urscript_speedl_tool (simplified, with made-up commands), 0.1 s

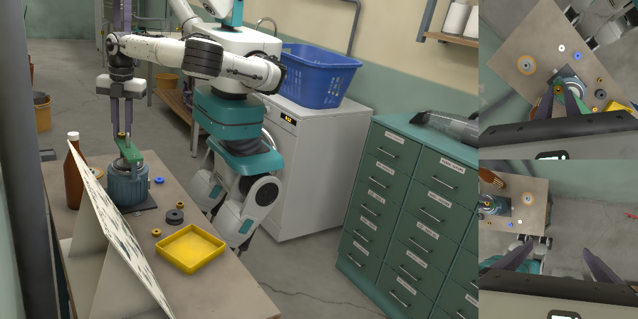R -390 227 1462, 0 100 0, -48 0 88, 128. L -295 470 1092, 0 100 0, 100 0 -8, 23. Base. Camera 1432, 5 43 90, 99 -11 0

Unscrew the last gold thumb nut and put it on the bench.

right: speedl(in_tool([0.000, 0.000, 0.000, 0.00, 0.00, 0.00]), a=5)
right: rq_move(0)
left: speedl(in_tool([-0.003, 0.001, -0.003, -0.01, 0.00, -2.04]), a=5)
left: rq_move(255)
set_base([0.000, 0.000, 0.00])
